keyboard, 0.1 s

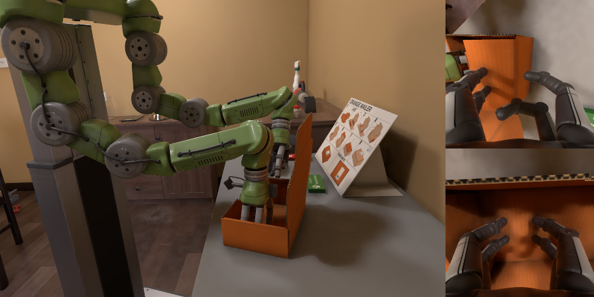R 65 437 682, 1 100 0, 42 0 91, 40, tips 18 -28 147, 18 28 147, -18 29 147, -18 -27 146. L 146 360 858, -18 88 -44, 36 48 80, 60, tips 18 14 136, 18 -62 147, -18 -61 147, -18 -22 97. Base. Camera 1255, -2 29 96, 100 7 0

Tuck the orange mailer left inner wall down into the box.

R> z4 L> f6 s5 i2 l2
